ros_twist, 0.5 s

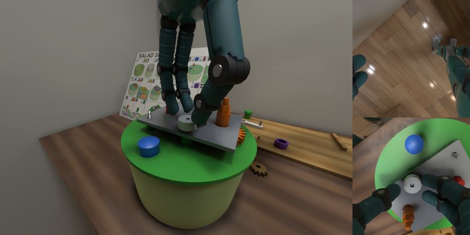R 325 -70 169, -1 1 -100, 98 20 -1, 25, tips 0 -22 145, 12 20 147, -12 21 147. L 233 419 302, 1 0 -100, -1 -100 0, 112, tips 0 65 146, 12 -64 147, -12 -64 147. Base. Head -14 24. Camera 198 -22 214, 89 -22 -41, -24 -97 0

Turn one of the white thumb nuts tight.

right_twist: {linear: {x: 0.002, y: -0.001, z: -0.026}, angular: {x: 0.00, y: 0.00, z: 0.00}}
right_gripper: {position: 0.017}
right_thumb: {thumb_x: 0.000, thumb_y: 0.008, thumb_z: 0.000}
right_index: {index_x: 0.000, index_y: -0.009, index_z: 0.000}
right_middle: {middle_x: 0.000, middle_y: -0.011, middle_z: 0.000}
left_twist: {linear: {x: 0.000, y: 0.000, z: 0.000}, angular: {x: 0.00, y: 0.00, z: 0.00}}
left_gripper: {position: 0.112}
left_thumb: {thumb_x: 0.000, thumb_y: 0.000, thumb_z: 0.000}
left_index: {index_x: 0.000, index_y: 0.000, index_z: 0.000}
left_middle: {middle_x: 0.000, middle_y: 0.000, middle_z: 0.000}
cmd_vel: {linear: {x: 0.000, y: 0.000}, angular: {z: 0.000}}
head: {pan: 0.00, tilt: 0.00}
